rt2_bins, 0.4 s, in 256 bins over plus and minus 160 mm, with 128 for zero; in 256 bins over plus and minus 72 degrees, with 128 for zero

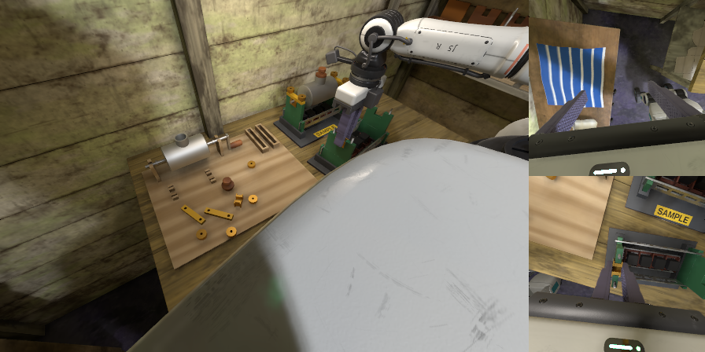R 293 -540 131, 1 0 -100, -7 -100 0, 19. L 466 398 295, 0 0 -100, 0 -100 0, 128. Base. Head -46 50. Camera 124 -55 529, 45 -46 -77, -72 -70 0

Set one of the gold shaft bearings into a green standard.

0 128 128 128 128 128 128 188 128 128 128 128 128 128 0 128 128 128 128 128
